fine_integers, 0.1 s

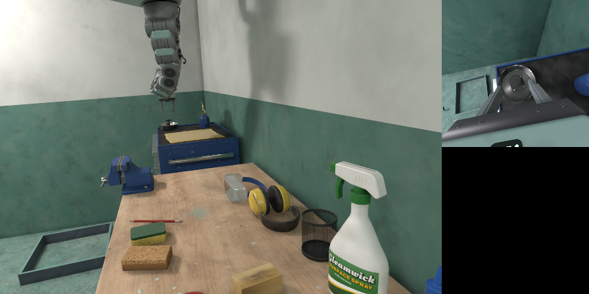R 624 470 229, 36 36 -86, 70 -71 0, 66. Base. Camera -989 -925 434, 83 50 -23, 50 -86 -7
62412,47042,22898,-26340,-10815,-7215,6555,0,0,0

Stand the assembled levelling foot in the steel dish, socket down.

61339,46156,25905,-26424,-10854,-7074,8955,-1,-1,0
